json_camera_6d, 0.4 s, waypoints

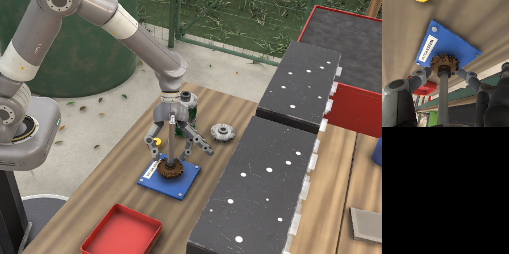R -65 88 1345, -1 97 22, 99 -2 13, 62, tips 0 -46 176, 30 124 157, 0 39 178, -30 124 157. Camera 1012, 7 -77 -64
{"arm": {"position": [-0.065, 0.088, 1.345], "rotation": [-0.128, -0.222, 0.967, 0.992, -0.020, 0.127], "gripper": 0.062, "thumb": [0.000, -0.046, 0.176], "index": [0.030, 0.124, 0.157], "middle": [0.000, 0.039, 0.178], "ring": [-0.030, 0.124, 0.157]}}

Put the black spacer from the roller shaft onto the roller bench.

{"arm": {"position": [-0.064, 0.105, 1.337], "rotation": [-0.128, -0.222, 0.967, 0.992, -0.021, 0.127], "gripper": 0.054, "thumb": [0.000, -0.041, 0.176], "index": [0.030, 0.125, 0.157], "middle": [0.000, 0.037, 0.178], "ring": [-0.030, 0.124, 0.156]}}
